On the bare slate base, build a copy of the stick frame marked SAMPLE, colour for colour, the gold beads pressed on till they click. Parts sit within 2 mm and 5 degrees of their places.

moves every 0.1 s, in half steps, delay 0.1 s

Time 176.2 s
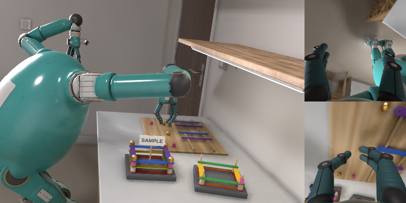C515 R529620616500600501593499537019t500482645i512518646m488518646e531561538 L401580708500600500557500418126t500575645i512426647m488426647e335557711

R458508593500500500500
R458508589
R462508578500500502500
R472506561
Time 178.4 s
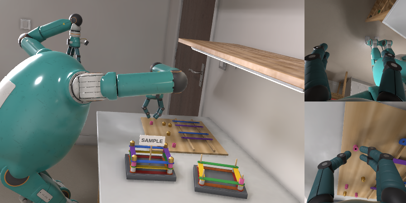C515 R515625645500600500593500537019t500482645i512518646m488518646e532564571 L401580708500600500557500418126t500575645i512426647m488426647e335557711

R496532501
R498528500e499504504
R500518500e500502502
R500506500
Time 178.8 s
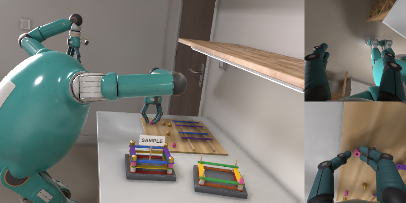C515 R514631645500600500593500537019t500482645i512518646m488518646e533567572 L401580708500600500557500418126t500575645i512426647m488426647e335557711

hold
hold
Rt500503500i500497500m500497500
Rt500504500m500496500
Ri500496500m500496500
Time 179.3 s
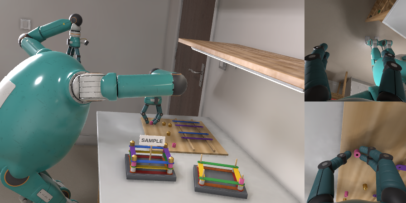C515 R514632645500600500593500537017t500483645i512517646m488517646e533567572 L401580708500600500557500418126t500575645i512426647m488426647e335557711

Rt500504500i500496500m500496500
Rt500504500m500496500
Ri500496500m500496500
Rt500504500m500496500
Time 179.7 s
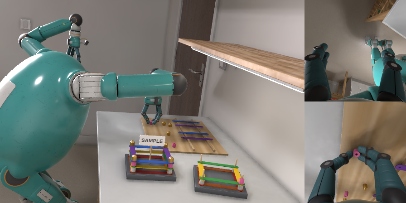C515 R514632645500600500593500537008t500487645i512513646m488513646e533567572 L401580708500600500557500418126t500575645i512426647m488426647e335557711

Rt500499500i500496500m500501500
Rt500501500i500499500m500499500
Rt500504498i500498499m500496498
Rt500508497i500497498m500494498
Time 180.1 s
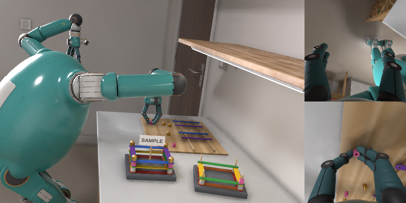C515 R514632645500600500593500537007t500487645i512512647m488512647e533567572 L401580708500600500557500418126t500575645i512426647m488426647e335557711

Rt500506497m500496498
R500498500t500505498m500496499
R500486500i500496499
R502470500m500495499
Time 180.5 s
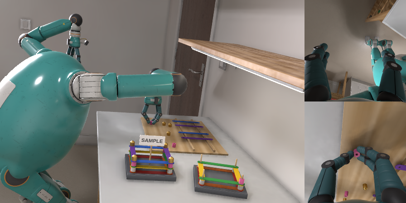C515 R514631645500600500593500537005t500489645i512512646m488511646e533567572 L401580708500600500557500418126t500575645i512426647m488426647e335557711

R505452493t500505498m500495498
R511442479
R522458450m500495498
R536480422t500506498
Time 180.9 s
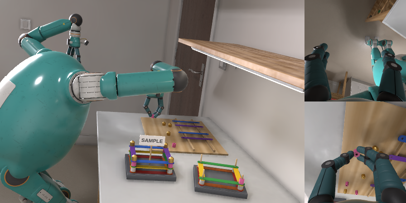C515 R516621642500600501593500537005t500489645i512511646m488511646e533563569 L401580708500600500557500418126t500575645i512426647m488426647e335557711

R542492407e502486404
R544494405i500495498
R542494405500498498500
R538496404
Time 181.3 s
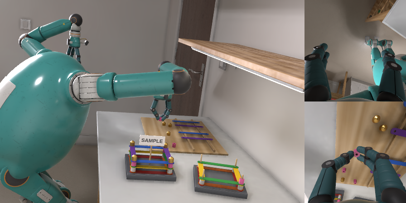C515 R525619622500600501593500537005t500489645i512511646m488511646e533560549 L401580708500600500557500418126t500575645i512426647m488426647e335558711

R538496404m500494498
R538494404t500507497
R537494402
R535494404498500498500e457484414
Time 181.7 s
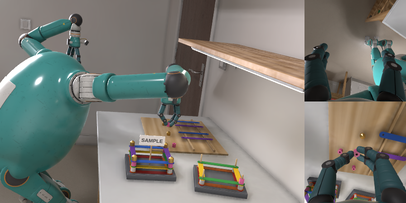C515 R534617600501600501593499538005t500489645i512511646m488511646e528559527 L401580708500600500557500418126t500575645i512426647m488426647e335558711

R533494403e450480417
R533496403
R531496401
R531492401
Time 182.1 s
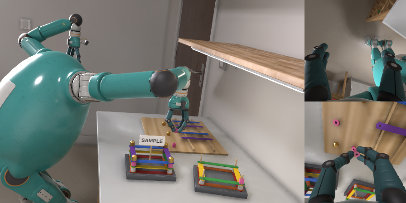C515 R541616578502600501593498538004t500489645i512511646m488511646e517555508 L401580708500600500557500418126t500575645i512426647m488426647e334557710

R529488401
R527488401500502498500
R527490403
R525490400e446492463
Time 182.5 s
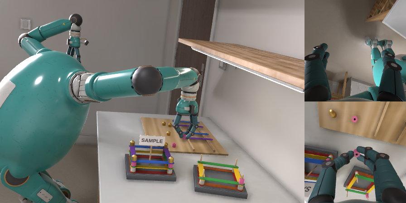C515 R548614556503600502593497537004t500489645i512511646m488511646e503552495 L401580708500600500557500418126t500575645i512426647m488426647e334557710

R523488402e450496467
R523490400e451496472
R521494400e455494476
R519494398e460496481
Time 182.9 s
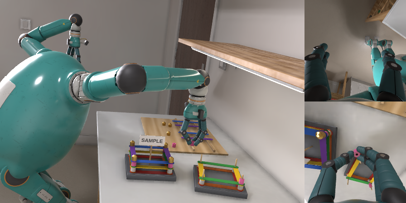C515 R553612534503600502593497537004t500489645i512511646m488511646e491551488 L401580708500600500557500418126t500575645i512426647m488426647e335557710

R519496400500500498500
R517500399
R515500397
R515500401
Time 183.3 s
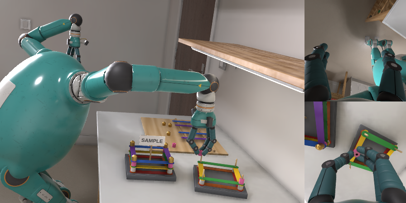C515 R556611511503600502593496537004t500489645i512511646m488511646e483550485 L401580708500600500557500418126t500575645i512426647m488426647e335557711

R513500413
R509502427
R507506448498500498500e497508496
R504510470
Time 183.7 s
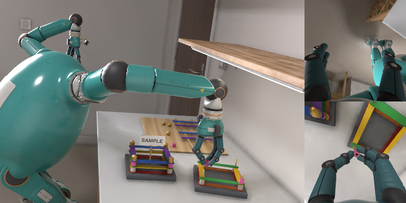C515 R558612493504600502593496537004t500489645i512511646m488511646e481549484 L401580708500600500557500418126t500575645i512426647m488426647e335557711

hold
R500502498
hold
hold
hold
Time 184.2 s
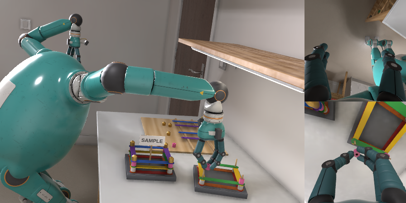C515 R559613490504600502593495537004t500489645i512511646m488511646e481550484 L401580708500600500557500418126t500575645i512426647m488426647e335557711

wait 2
R495500511
R489502521500500498500
R490504519
R493508509
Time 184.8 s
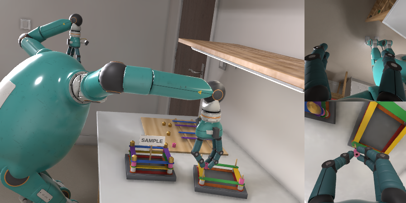C515 R557613493505600501593495537004t500489645i512511646m488511646e480550483 L401580708500600500557500418126t500575645i512426647m488426647e335557711

R498512504
R500514502
R500522502
R500528500
